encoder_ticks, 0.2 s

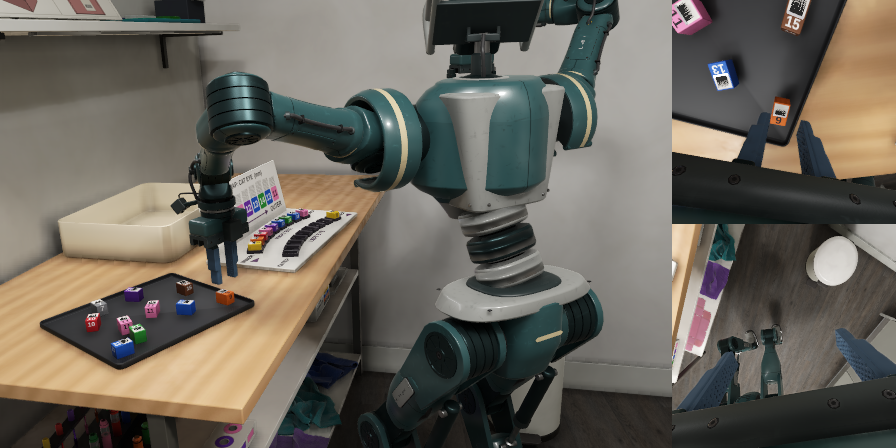R joints -21 137 33 99 -47 87 -150, 416 -296 1136, 0 0 -100, 0 -100 0, 110. L joints 54 122 -78 131 92 -64 38, 202 470 882, 0 -1 -100, 47 -88 1, 31. Torso joints 357. Base. Camera -886 775 1314, 85 -43 -29, -46 -89 -4
1812,3605,2426,3170,1515,3041,340,110,2663,3434,1163,3537,3100,1324,2484,31,357,0,0,2048

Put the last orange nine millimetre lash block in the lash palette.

1813,3605,2426,3170,1515,3041,340,110,2661,3437,1160,3532,3100,1325,2478,31,357,0,0,2048
